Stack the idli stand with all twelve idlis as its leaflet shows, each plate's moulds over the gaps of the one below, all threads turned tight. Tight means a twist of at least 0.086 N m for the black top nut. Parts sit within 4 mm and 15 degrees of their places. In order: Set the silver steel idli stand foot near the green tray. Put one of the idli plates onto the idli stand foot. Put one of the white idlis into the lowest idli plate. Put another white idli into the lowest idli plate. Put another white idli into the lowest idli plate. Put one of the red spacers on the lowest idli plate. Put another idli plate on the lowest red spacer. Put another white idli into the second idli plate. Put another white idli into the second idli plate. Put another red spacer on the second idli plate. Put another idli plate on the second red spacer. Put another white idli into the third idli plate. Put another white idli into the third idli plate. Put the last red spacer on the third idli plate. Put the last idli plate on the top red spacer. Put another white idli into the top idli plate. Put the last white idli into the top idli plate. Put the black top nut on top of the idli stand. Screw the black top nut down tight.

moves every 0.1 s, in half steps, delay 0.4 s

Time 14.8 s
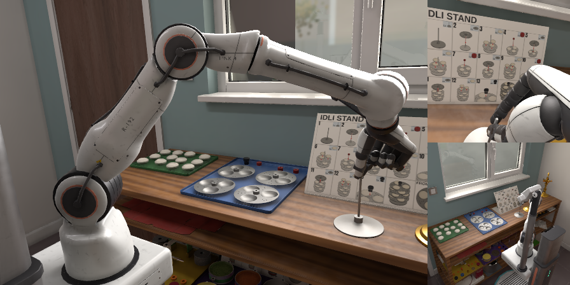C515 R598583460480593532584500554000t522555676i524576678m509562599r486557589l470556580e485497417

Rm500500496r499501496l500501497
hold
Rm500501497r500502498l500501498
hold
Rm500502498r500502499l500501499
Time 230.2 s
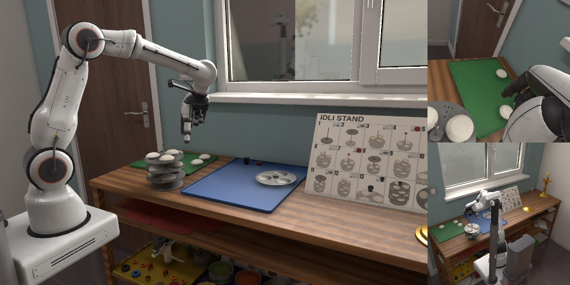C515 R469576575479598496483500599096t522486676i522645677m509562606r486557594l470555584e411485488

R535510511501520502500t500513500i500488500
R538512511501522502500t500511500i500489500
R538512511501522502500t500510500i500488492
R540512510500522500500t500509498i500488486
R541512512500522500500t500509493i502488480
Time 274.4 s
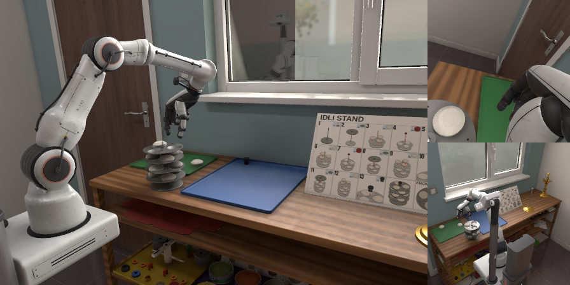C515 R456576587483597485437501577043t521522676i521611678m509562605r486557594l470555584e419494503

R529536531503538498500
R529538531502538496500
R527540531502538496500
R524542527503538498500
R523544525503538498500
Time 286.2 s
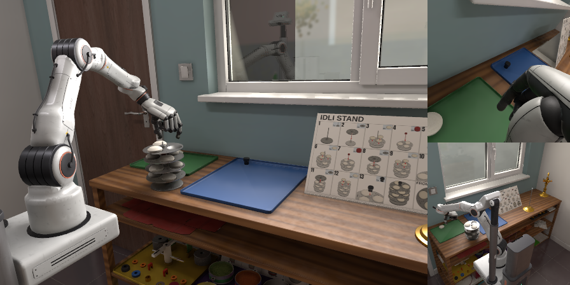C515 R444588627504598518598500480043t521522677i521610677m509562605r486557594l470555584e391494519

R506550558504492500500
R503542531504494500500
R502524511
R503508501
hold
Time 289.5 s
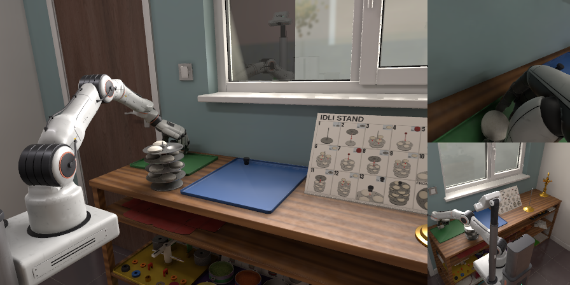C515 R449617657501598520600500496033t522530677i521605679m509562605r486557594l470555584e397522543

Rm500500495r500500496l501501496
Rm500500496r500500496l501501497
Rm500500496r500501496l500501497
R501496497t501505500m500500496r500501497l500501497
R500482496
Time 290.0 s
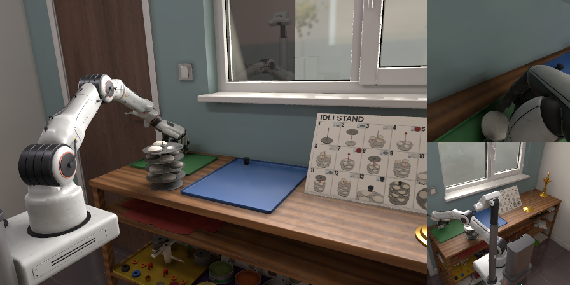C515 R449617657501598520600500496031t521530676i521603678m509562601r486557590l470556581e397522543

R500464493i501495499m500501498r499502498
R501440483500496500500
R505424466500490500500
R508420445500482500500
R510430427500474500500
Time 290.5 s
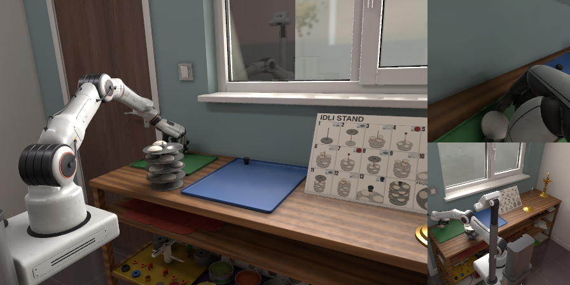C515 R449615657501598521600500496030t522531677i521603678m509562595r486558585l470558576e396521543

R511444417498470501500
R510450411498468501500
R512454407498468501500
R512456407499468503500
R512458407499468503500
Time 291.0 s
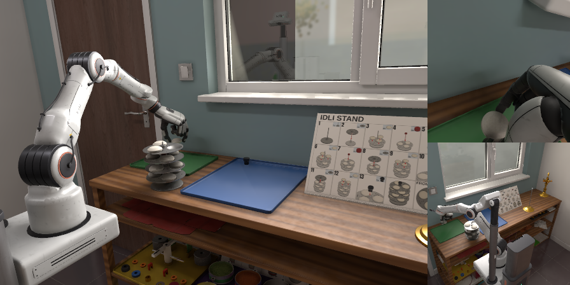C515 R450597644498598521599499513029t522532677i521602677m509563594r486559584l469558576e396503528

R513458409498468501500t500505499i500496500
R511460410498470501500
R510462411498470501500
R509468416498470501500
R510470423499472503500
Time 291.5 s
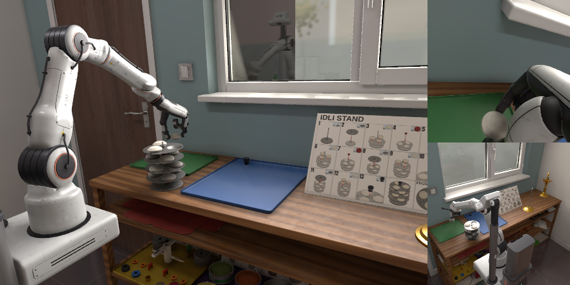C515 R453585619491598519591500542029t522532677i521601677m509563594r486559584l469558576e395485501

R509474425499474503500
R508476424499474503500t500505499i501495499
R508478424498474501500
R509478421498474501500
R510480418498472504500
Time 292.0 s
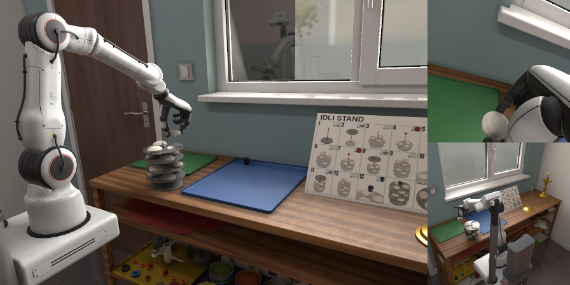C515 R455576597487598516576499565028t522533676i521601678m509563594r486559584l469558576e390479480

R508484416498470504500
R509488414499470503500
R508494426499474503500
R507498448499482503500
R503500472497488502500
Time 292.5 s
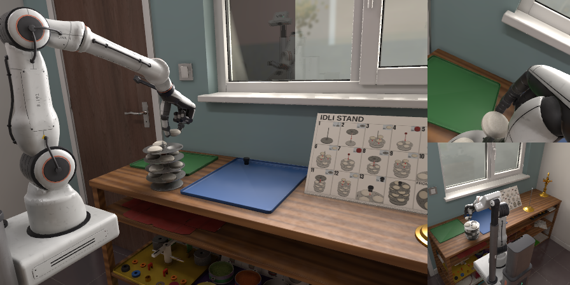C515 R458571574484598512557499582027t521533676i522601678m509563594r486559584l469558576e383477468

hold
hold
R500500500
hold
R500504500
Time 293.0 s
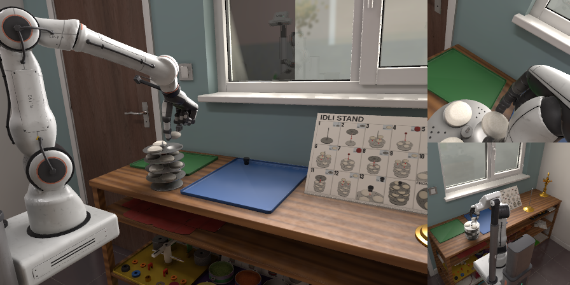C515 R459570560482598510542499591027t521534676i522601678m509563594r486559584l469558576e379477466

R500512500
R500524500
R500534500
R499532498
R499524498
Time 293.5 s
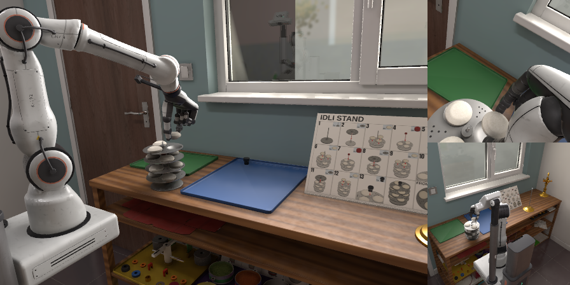C515 R459571560481598509542500591027t521534676i522601678m509563594r486559584l469558576e380477466

R499514498
hold
hold
hold
hold
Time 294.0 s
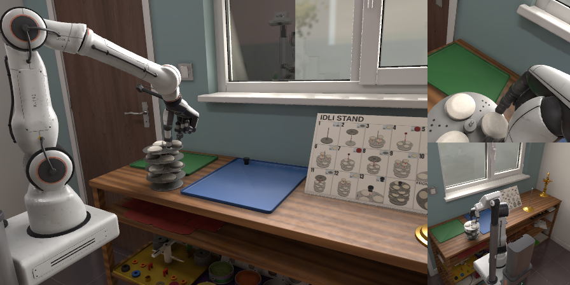C515 R459579560481598508542500591027t521534676i522600678m509563594r486559584l469558576e383477468

R500498500
hold
R498500501
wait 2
Rt501504500i500496500
Rt501502500i500498500
Rt500499500i500500499
Ri500501500
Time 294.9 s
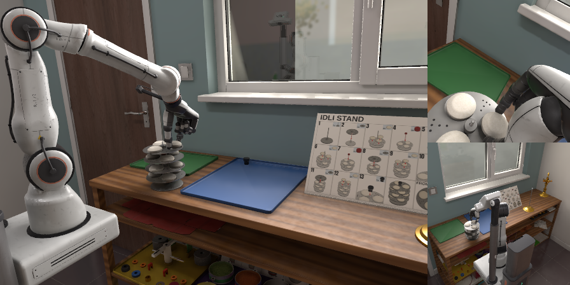C515 R459579560481598509542500591027t521534676i522600678m509563594r486559584l469558576e383477468

Rt499498500i500502500
Rt500498500i500503500
Rt500497500i500503500
Rt500491500i500508500m500499505r500500503l500499502
Ri500506500m500499508r500497505
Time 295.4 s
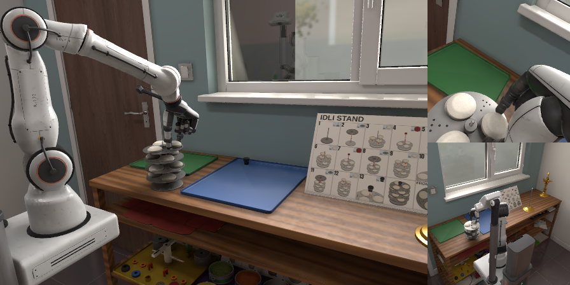C515 R459579560481598509542500591029t522532676i521601677m509563594r486559584l469558576e383477468

Rm500500508r500497505l500499502
Ri500501500m500500506r500498504l500500502
Rt500499500r500500503l501500502
Rl501500502
R499490498r500501502l501500502
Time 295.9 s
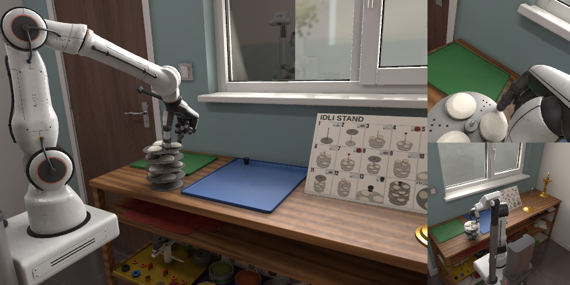C515 R459579560481598509542500591041t521524677i521610678m509562600r486557588l469557578e383477468

R501474497r500501502l500500502
R513462506500506500500m499500501l500500502
R531456518500516500500l500500502
R543460527500524500500
R547468529500530500500l501499501
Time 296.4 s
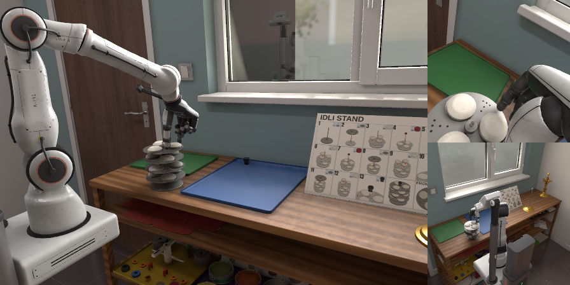C515 R459578560481598509542500591042t521522677i521610678m509562605r486557592l469556581e383477468

R539478525500528500500l501499501
R528484518500520500500
R515492509501510497500
R507496503501504497500
hold
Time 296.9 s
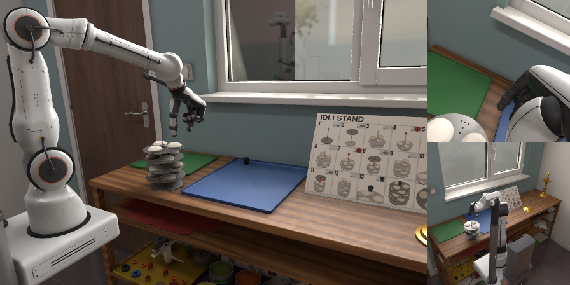C515 R469568566482598512559501581042t521522677i521610678m508562606r486557594l469556584e384477469

hold
hold
R499500498
hold
R500500496
hold
